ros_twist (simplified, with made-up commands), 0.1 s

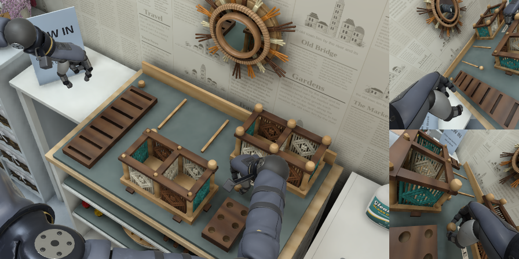R 595 -231 858, 0 0 -100, 40 92 0, 8, tips 15 30 124, 15 63 125, 7 43 70, -10 40 62, -21 39 56. L 468 258 1017, 0 0 -100, -97 26 0, 21, tips 15 -22 125, 15 -72 126, 6 -43 74, -10 -40 66, -21 -39 60. Base. Camera -23 -618 1931, 48 43 -76, 68 -74 1

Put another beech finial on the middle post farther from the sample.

right_twist: {linear: {x: -0.034, y: 0.030, z: 0.221}, angular: {x: 0.00, y: 0.00, z: 0.00}}
right_gripper: {position: 0.000}
right_thumb: {thumb_x: 0.000, thumb_y: 0.000, thumb_z: 0.000}
right_index: {index_x: 0.000, index_y: 0.000, index_z: 0.000}
right_middle: {middle_x: 0.001, middle_y: 0.001, middle_z: -0.015}
right_ring: {ring_x: 0.001, ring_y: -0.001, ring_z: -0.014}
right_little: {little_x: 0.000, little_y: 0.000, little_z: 0.000}
left_twist: {linear: {x: 0.000, y: 0.000, z: 0.000}, angular: {x: 0.00, y: 0.00, z: 0.00}}
left_gripper: {position: 0.021}
left_thumb: {thumb_x: 0.000, thumb_y: 0.000, thumb_z: 0.000}
left_index: {index_x: 0.000, index_y: 0.000, index_z: 0.000}
left_middle: {middle_x: 0.000, middle_y: 0.000, middle_z: 0.000}
left_ring: {ring_x: 0.000, ring_y: 0.000, ring_z: 0.000}
left_little: {little_x: 0.000, little_y: 0.000, little_z: 0.000}
cmd_vel: {linear: {x: 0.000, y: 0.000}, angular: {z: 0.00}}
